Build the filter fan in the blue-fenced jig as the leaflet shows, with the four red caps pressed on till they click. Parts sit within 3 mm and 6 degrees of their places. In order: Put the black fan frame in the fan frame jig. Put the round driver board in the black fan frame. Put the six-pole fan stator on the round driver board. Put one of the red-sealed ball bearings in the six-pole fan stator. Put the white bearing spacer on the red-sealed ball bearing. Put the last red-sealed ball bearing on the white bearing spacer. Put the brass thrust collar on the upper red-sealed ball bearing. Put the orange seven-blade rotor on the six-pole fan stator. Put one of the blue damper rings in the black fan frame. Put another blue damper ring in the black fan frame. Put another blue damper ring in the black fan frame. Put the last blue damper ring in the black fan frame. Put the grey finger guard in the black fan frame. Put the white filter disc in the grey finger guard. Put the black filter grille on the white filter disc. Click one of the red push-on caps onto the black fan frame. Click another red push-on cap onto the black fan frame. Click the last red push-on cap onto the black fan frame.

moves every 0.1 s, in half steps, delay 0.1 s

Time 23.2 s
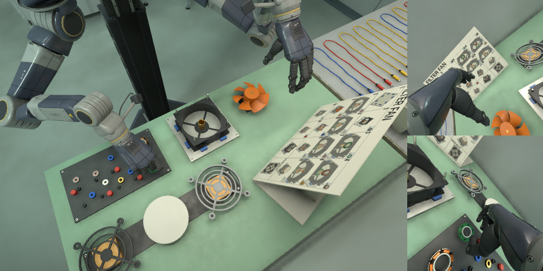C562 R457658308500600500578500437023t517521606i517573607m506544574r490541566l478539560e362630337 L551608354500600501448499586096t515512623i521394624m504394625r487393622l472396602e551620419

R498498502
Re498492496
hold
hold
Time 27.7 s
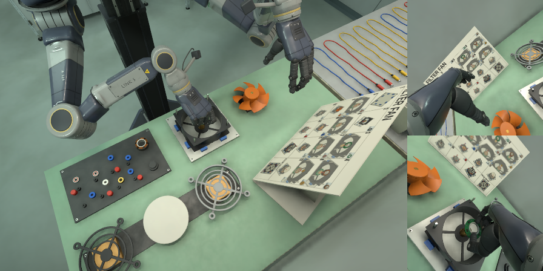C562 R497654346500600500578501437015t517526606i518568608m506544567r490542559l479541553e410622324 L552608355500600500448500586096t515512623i521394624m504394625r487393622l472396602e551620419

R500518502
hold
hold
hold
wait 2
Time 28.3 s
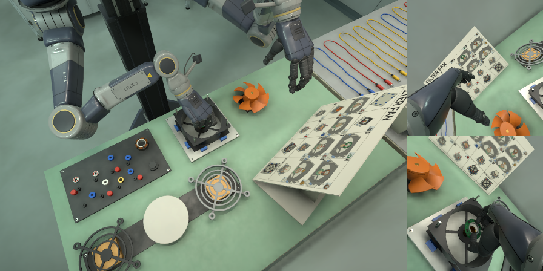C562 R497657346500600500578500437015t517526606i518568608m506544567r490542559l479541553e409624325 L552608355500600500448499586096t515512623i521394624m504394625r487393622l472396602e551620419

hold
R494504502
R492508500
R494510500
R496512502
R496518502
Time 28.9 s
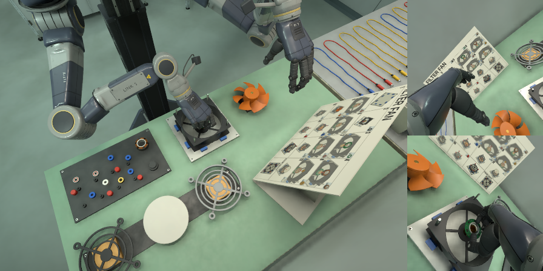C562 R496659346500600500578500437015t517526606i518568608m506544567r490542559l479541553e408625325 L551608355500600500448499586096t515512623i521394624m504394625r487393622l472396602e551620419

R498522500
R498524500
R498520502t500502500
R498510502t500501500i500499500
